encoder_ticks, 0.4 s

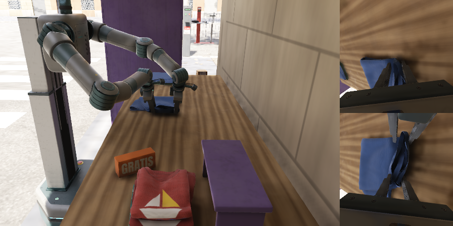R joints 55 39 -77 117 -117 64 75, 520 -50 33, 12 47 -87, 0 -88 -47, 38. L joints 79 -18 -110 36 85 -97 -123, 654 -50 32, -7 47 -88, 0 -88 -47, 38. Torso joints 736. Base. Camera 675 -1470 593, -4 92 -38, 100 4 1
2679,2494,1175,3381,716,2781,2905,38,2947,1840,796,2458,3014,941,654,38,736,0,0,2048

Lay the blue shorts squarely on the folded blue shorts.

2683,2495,1178,3385,723,2785,2906,50,2953,1841,799,2463,3016,935,655,51,736,0,0,2048
